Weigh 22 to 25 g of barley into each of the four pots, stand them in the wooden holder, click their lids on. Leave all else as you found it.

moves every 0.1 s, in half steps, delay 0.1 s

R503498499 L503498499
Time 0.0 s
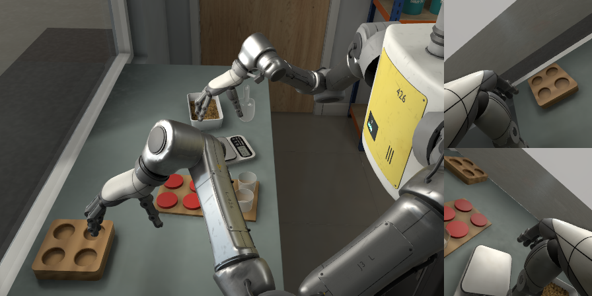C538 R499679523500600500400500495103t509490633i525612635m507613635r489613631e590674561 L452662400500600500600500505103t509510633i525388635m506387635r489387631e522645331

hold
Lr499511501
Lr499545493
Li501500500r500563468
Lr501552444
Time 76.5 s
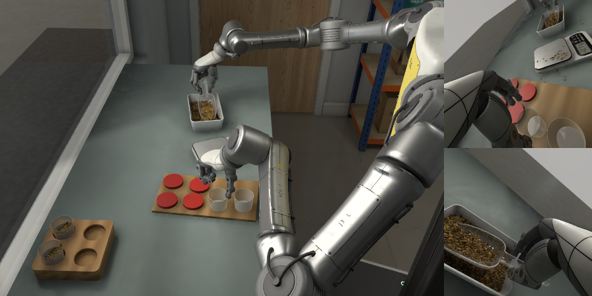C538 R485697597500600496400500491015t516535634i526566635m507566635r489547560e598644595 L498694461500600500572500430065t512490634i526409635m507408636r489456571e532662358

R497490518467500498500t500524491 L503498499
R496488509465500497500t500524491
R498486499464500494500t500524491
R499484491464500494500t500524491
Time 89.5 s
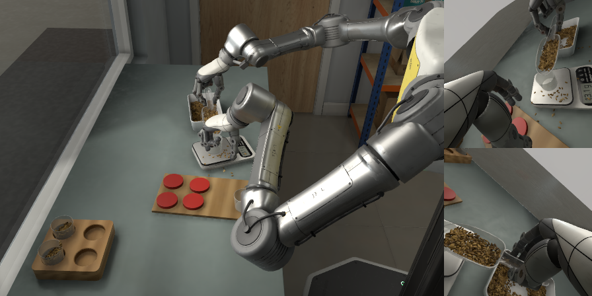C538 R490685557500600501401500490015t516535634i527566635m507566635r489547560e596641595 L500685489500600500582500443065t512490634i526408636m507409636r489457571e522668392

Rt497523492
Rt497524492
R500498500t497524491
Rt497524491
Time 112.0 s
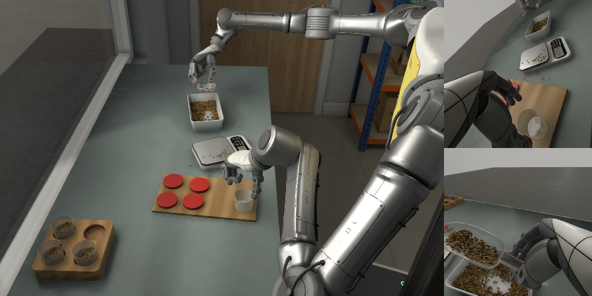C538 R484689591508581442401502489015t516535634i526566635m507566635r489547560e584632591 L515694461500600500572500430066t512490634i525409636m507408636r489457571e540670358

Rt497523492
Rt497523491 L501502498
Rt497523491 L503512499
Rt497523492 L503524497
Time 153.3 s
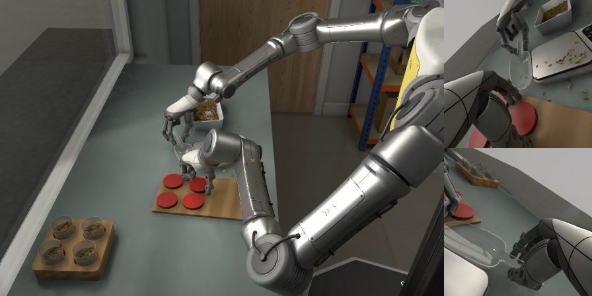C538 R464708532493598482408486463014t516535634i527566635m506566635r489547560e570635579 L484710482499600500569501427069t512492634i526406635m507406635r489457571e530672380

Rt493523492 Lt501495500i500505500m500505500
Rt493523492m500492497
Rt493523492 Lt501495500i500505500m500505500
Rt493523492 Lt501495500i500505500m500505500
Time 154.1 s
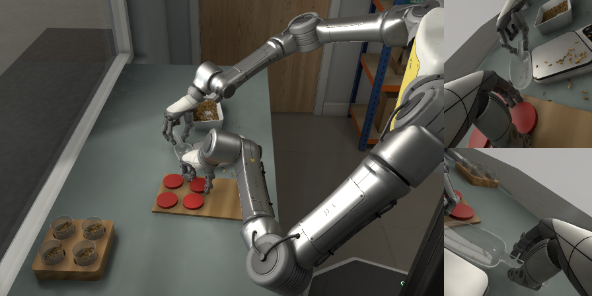C538 R464708532493598482408486463014t516535634i526566635m508566635r489547560e570635579 L484710481499600500569501427055t513486634i526415636m507414635r489457571e530672380

Rt493523492 Lt500498500i500502500m500501500
Rt493523492 Lt500495500r500500499
Rt493523492 Lr500500498
Rt493523492 Lr500500497
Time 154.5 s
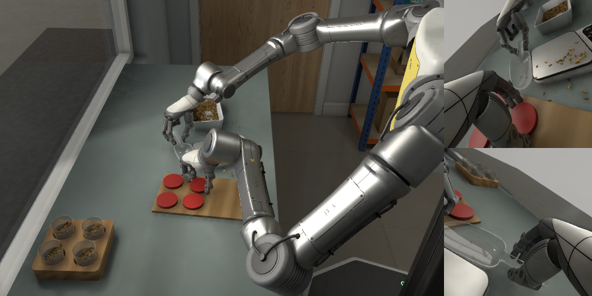C538 R464708532493598482408486463014t516535634i526566635m508566635r489547560e570635579 L484710481499600500569501427055t512487634i526415636m507416635r489457571e530672380

Rt493523492 Lr500499498
Rt493523492 Lr500499498
Rt493523492 L502498501
Rt493523492 L502488501
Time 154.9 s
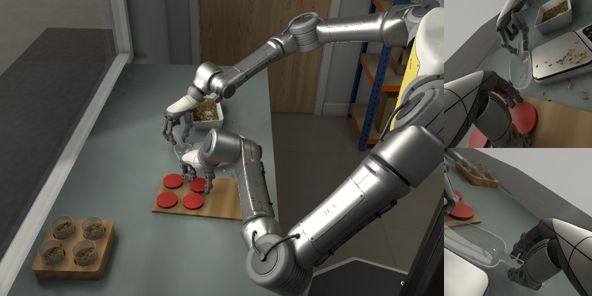C538 R464708532493598482408486463014t516535634i526566635m508566635r489547560e570635579 L484710481499600500569501428055t512487634i526415636m507415635r489456568e530672380

Rt493523492 L502474501
Rt493523492 L507456509
Rt493523492 L517446522499500502500
Rt493523492 L536462551500500504500
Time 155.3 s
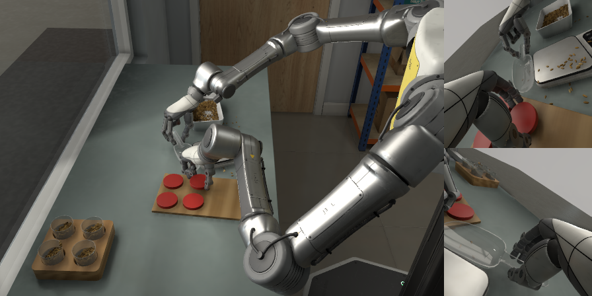C538 R464708532493598482408486463014t516535634i526566635m508566635r489547560e570635579 L484705482500600500569500428055t513486634i526415636m507415636r489456567e528671380

Rt493523492 L552484576499500508500e493514572
Rt493523492 L559494590499500508500e498516587
Rt493523492 L561498591499500508500e505518590
Rt494523492 L559498586499500508500e509514587
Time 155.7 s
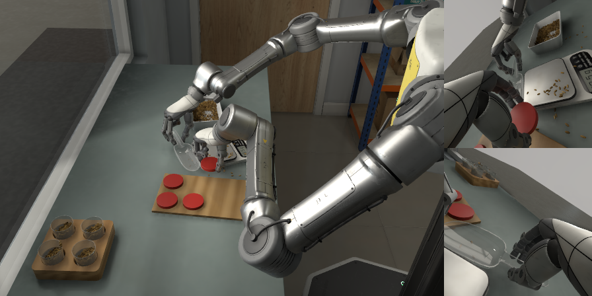C538 R464708532493598482408486463015t516535634i526566635m508566635r489547560e570635579 L494700497495600500569503428055t513486634i526415636m507415636r489456567e526673394

Rt494523492 L552500574499500508500
Rt494523492 L535508548
Rt494523492 L518518524
Rt494523492 L506514507
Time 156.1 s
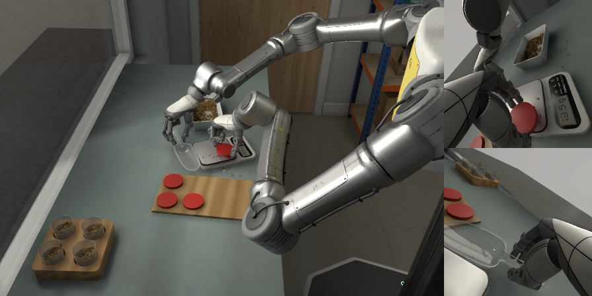C538 R464708532493598482408486463014t516535634i526566635m508566635r489547560e570634579 L503700512490600499569506428055t513486634i526415636m507415636r489456567e529676409

Rt494523492
R503498497t494523492
Rt494523492
Rt494523492 L503498499
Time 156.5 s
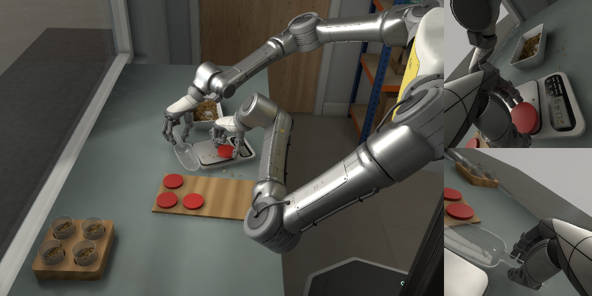C538 R464708532493598482408486463014t516535634i526566635m508566635r489547560e570635579 L504703514490599499569506428055t513486634i526415636m507415636r489456567e530677410

Rt494523492
Rt494523492
Rt494523492
Rt494523492 L501500498
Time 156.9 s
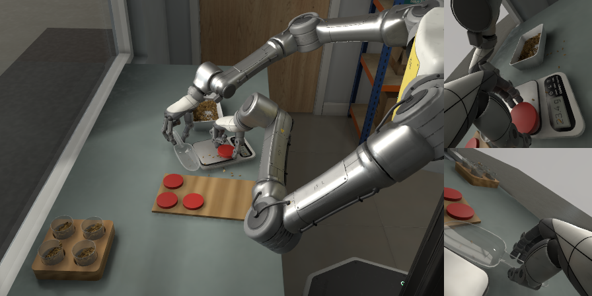C538 R464708532493598482408486463014t516535634i526566635m508566635r489547560e570635579 L504703514490599499569506428055t513486634i526415636m507415636r489456567e530677410

Rt494523492 L501502498
Rt494523492 L501504496
Rt494523492 L503506497499502502500
Rt494523492 L503506499
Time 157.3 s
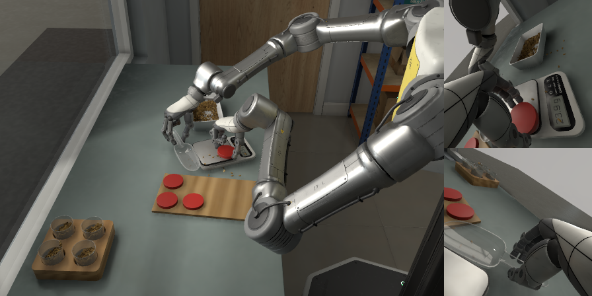C538 R464708532493598482408486463014t516535634i526566635m508566635r489547560e570635579 L504704513490600499569506428055t513486634i526415636m507415636r489456567e530677410

Rt494523492i498488496m499491496 L501502498
Rt494523492
Rt494523492
Rt494523491
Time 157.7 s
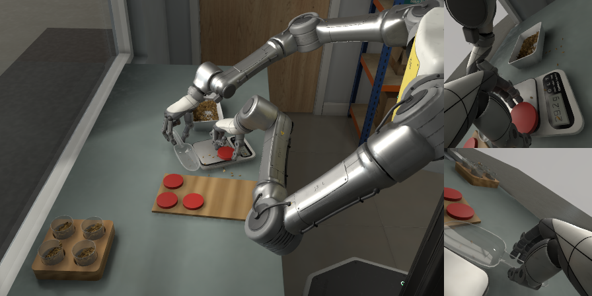C538 R464708532493598482408486463014t516535634i526566635m507566635r489547560e570635579 L504705513489599499568506427055t513486634i526415636m507415636r489456567e530677410

Rt494523492
Rt494522492
Rt494522492
Rt494522492
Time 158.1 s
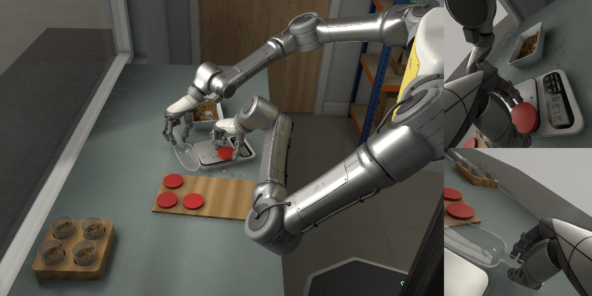C538 R464708532493598482408486463014t516535634i526566635m507566635r489547560e570635579 L504705513489599499568506427055t513486634i526415636m507415636r489456567e530677409

Rt494522492
Rt494522492 L499498497
Rt494522492 L488498497
Rt494522492 L476498495
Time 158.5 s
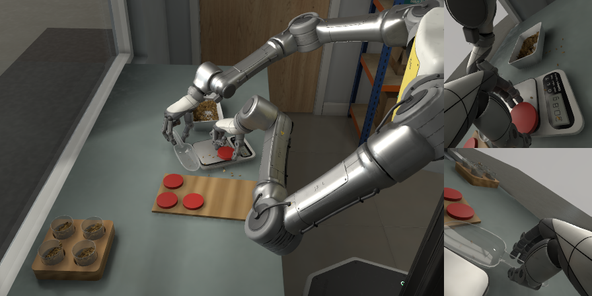C538 R464708532493598482408486463014t516535634i526566635m507566635r489547560e570635579 L504705513489599499568506427055t513486634i526415636m507415636r489456567e530677409

Rt494522492 L472498493500498500500
Rt494522492 L471498493
Rt494522492 L470498495
Rt494522492 L470498495
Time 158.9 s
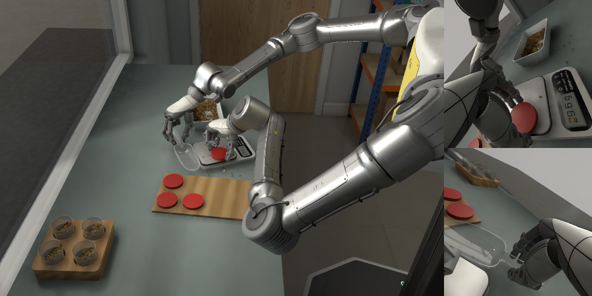C538 R464708532493598482408486463014t516535634i526566635m507566635r489547560e570635579 L498705512490599498569506428055t513486634i526415636m507415636r489456567e528676409

Rt494522492 L471498493
Rt494522492 L469498492
Rt494522492 L472498495
Rt494522492 L478498496
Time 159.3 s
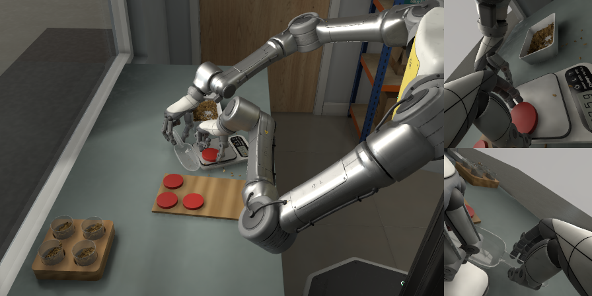C538 R464708532493598482408486463014t516535634i526566635m507566635r489547560e570635579 L491705511489599498569506428055t513486634i526415636m507415636r489456567e526674408

Rt494522492 L489498496
Rt494522492
Rt494522492 L501498498
Rt494522492
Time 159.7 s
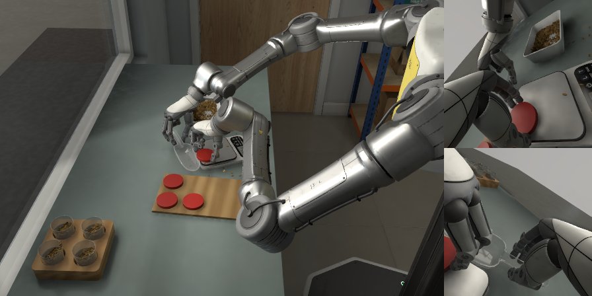C538 R464708532493598482408486463014t516535634i526566635m507566635r489547560e570635579 L488705511489599498569506428055t513486634i526415636m507415636r489456567e525673407

Rt494522492
Rt495522492
Rt495522492
Rt495522492
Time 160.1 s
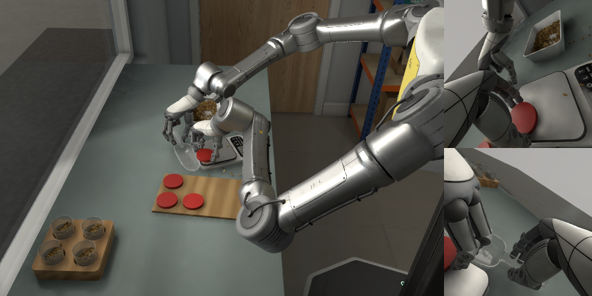C538 R464708532493598482408486463014t516535634i526566635m507566635r489547560e570635579 L488705511489599498569506428055t513486634i526415636m507415636r489456567e525673407

Rt495522492
Rt495522492
Rt495522492
Rt495522492 L488498497
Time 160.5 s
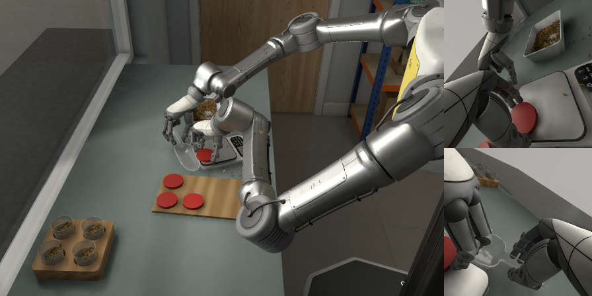C538 R464708532493598482408486463014t516535634i526566635m507566635r489547560e570635579 L488705511489599498569506428055t513486634i526415636m507415636r489456567e525673407

Rt495522492 L469498496
Rt495522492 L458498492498500499500e478478500
Rt495522492 L457496489497500503500
Rt495522492 L458494486496500509500
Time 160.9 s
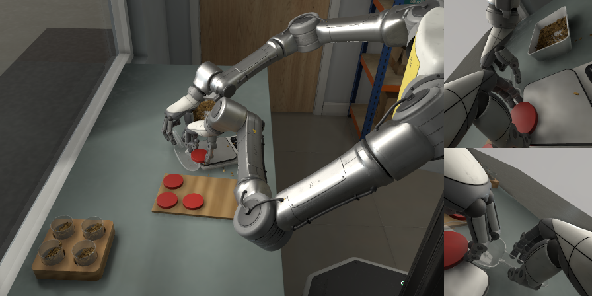C538 R464708532493598482408486463014t516535634i526566635m507566635r489547560e570635579 L483705510490599498569506428055t513486634i526415636m507415636r489456567e523670407

Rt495522492 L465490486495500517500
Rt495522492 L477488489496500516500
Rt495522492 L491488494
Rt495522492 L504486501500500500500
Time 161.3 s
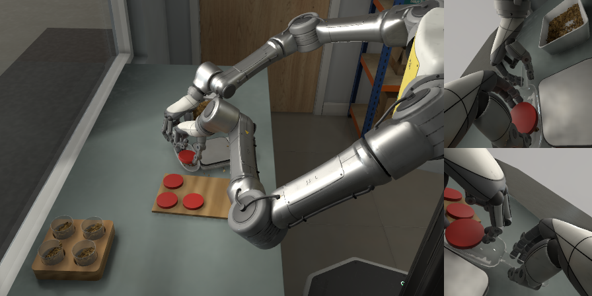C538 R464708532493598482408486463014t516535634i526566635m507566635r489547560e570635579 L474703507481598494568509427055t513486634i526415636m507415636r489456567e521668406

Rt495522492 L515482506499500497500
Rt495522492 L533480515500500494500
Rt495522492 L551482522501500492500
Rt495522492 L567490531501500492500
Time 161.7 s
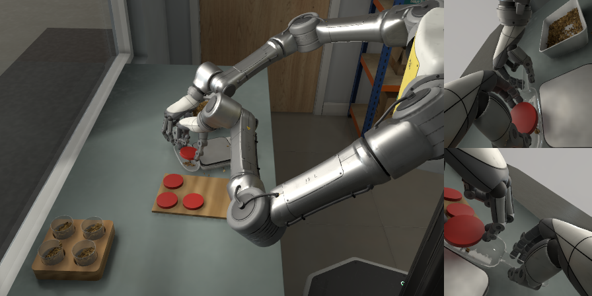C538 R464708532493598482408486463014t516535634i526566635m507566635r489547560e570635579 L477700509483598494568508427055t513486634i526415636m507415636r489456567e521668408

Rt495522492 L578502537500500494500
Rt495522492 L577508535500500494500
Rt495522492 L570508530500500494500e516512530
Rt495522492 L553504523
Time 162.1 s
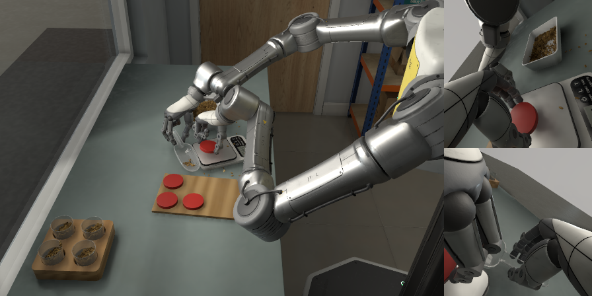C538 R464708532493598482408486463014t516535634i526566635m507566635r489547560e570635579 L492700516488599495569505427055t513486634i526415636m507415636r489456567e525672414

Rt495522492 L536502517501500496500
Rt495522492 L520500508
Rt495522492
Rt495522492
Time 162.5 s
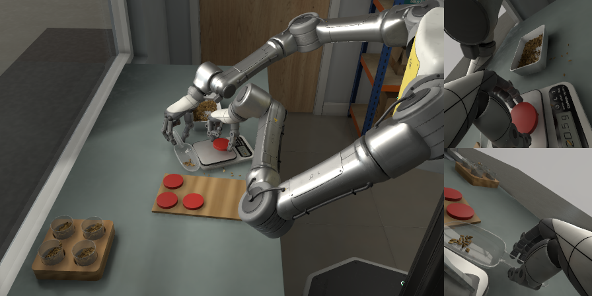C538 R464708532493598482408486463014t516535634i526566635m507566635r489547560e570635579 L501701520490599496569503428055t513486634i526415636m507415636r489456567e527673418

Rt495522492
Rt495522492
Rt495522492 L499504502
Rt495522492 L500514504
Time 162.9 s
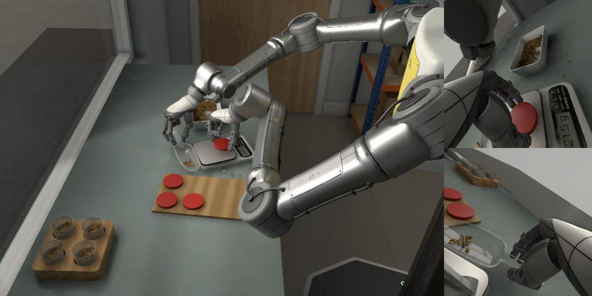C538 R464708532493598482408486463014t516535634i526566635m507566635r489547560e570635579 L501701520491599496569503428055t513486634i526415636m507415636r489456567e527673418

Rt495522492 L502516505
Rt495522492 L501512503
Rt495522492 L494506493
Rt495522492 L486502486
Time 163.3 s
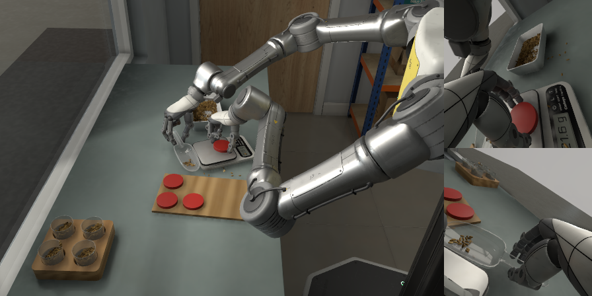C538 R464708532493598482408486463014t516535634i526566635m507566635r489547560e570635579 L501704522491599496569503428055t513486634i526415636m507415636r489456567e528674419

Rt495522492i497487495 L474498479498500499500
Rt495522492 L465498475
Rt495522492 L457498472
Rt495522492 L454498469
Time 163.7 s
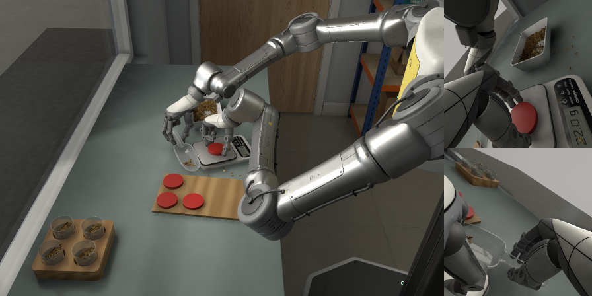C538 R464708532493598482408486463014t516535634i526566635m507566635r489547560e570635579 L495705518491599495569502427055t513486634i526415636m507415636r489456567e526673416

Rt495523492 L454496469
Rt495523492 L454498469502500501500
Rt495522492 L454498469
Rt495523492 L454498469e481482477
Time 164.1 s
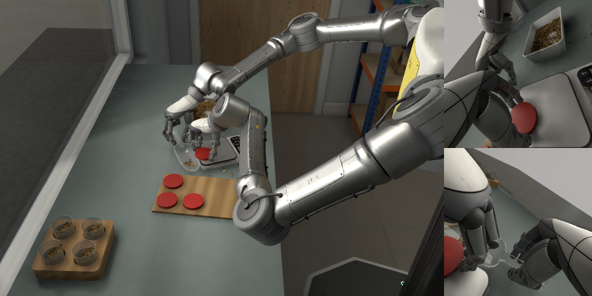C538 R464708532493598482408486463014t516535634i526566635m507566635r489547560e570635579 L486705513491599495569502427055t513486634i526415636m507415636r489456567e523671410

Rt495523492 L458494477498500510500
Rt495523492 L464490488496500520500
Rt495523492 L476488495495500517500
Rt495523492 L491486496
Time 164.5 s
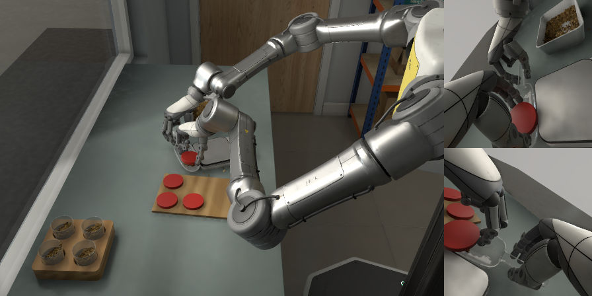C538 R464708532493598482408486463014t516535634i526566635m507566635r489547560e570635579 L475704507484599494568506427055t513486634i526415636m507415636r489456567e521668406

Rt495523492 L504482495500500500500
Rt495523492 L516474493502500494500
Rt495523492 L533468487506494490500
Rt495523492 L549466479507486488500
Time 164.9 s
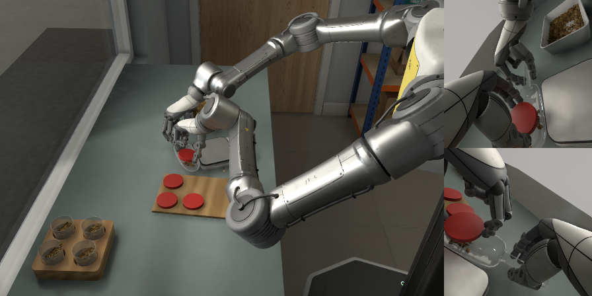C538 R464708532493598482408486463014t516535634i526566635m507566635r489547560e570635579 L475700506483598493568507427055t513486634i526415636m507415636r489456567e520667405

Rt495523492 L566480470505478487500
Rt495523492 L573492467505470487500
Rt495523492 L575500467505468487500e536536495
Rt495523492 L570502470504470489500e536532497
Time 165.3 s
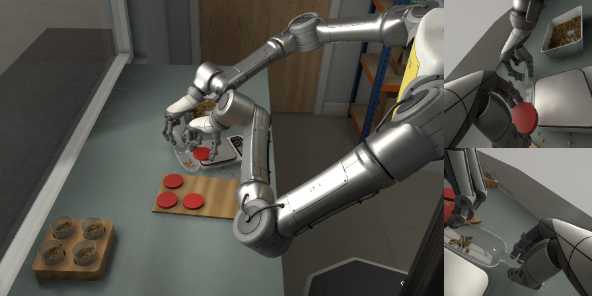C538 R464708532493598482408486463014t516535634i526566635m507566635r489547560e570635579 L486696501491600497577505437055t513486634i526415636m507415636r489456567e525673402

Rt495523492 L555504475504476491500e530528499
Rt495523492 L539504483503484493500
Rt495523492i498488496 L521500491500492496500
Rt495523492
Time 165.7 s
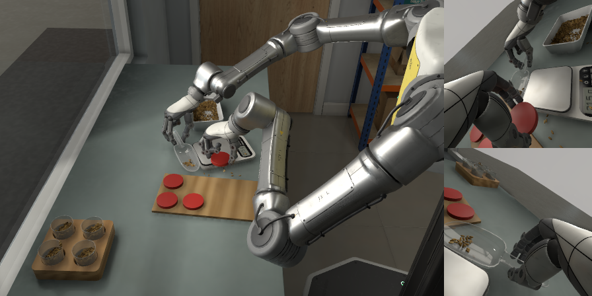C538 R464708532493598482408486463014t516535634i526566635m507566635r489547560e570635579 L500696495499600501589501454055t513486634i526415636m507415636r489456567e532679401

Rt495523492
Rt495523492
Rt495523492
Rt495523492
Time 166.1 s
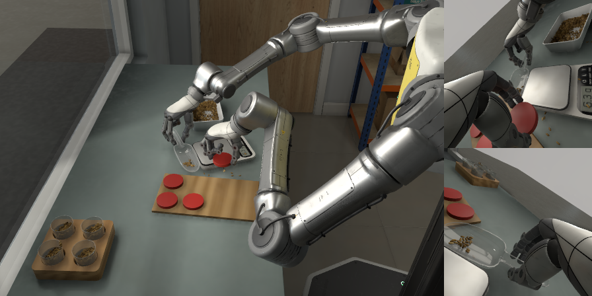C538 R464708532493598482408486463015t516535634i526566635m507566635r489547560e570635579 L501696495500600500589500455055t513486634i526415636m507415636r489456567e532679402

Rt495523492
Rt495523492
Rt495523492
Rt495523492
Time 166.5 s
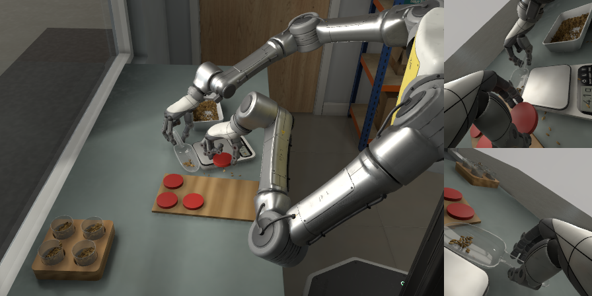C538 R464708532493598482408486463015t516535634i526566635m507566635r489547560e570635579 L501696495500600500589500455055t513486634i526415636m507415636r489456567e532679402

Rt495523492
Rt495523492
Rt495523492
Rt495523492
Rt495523492
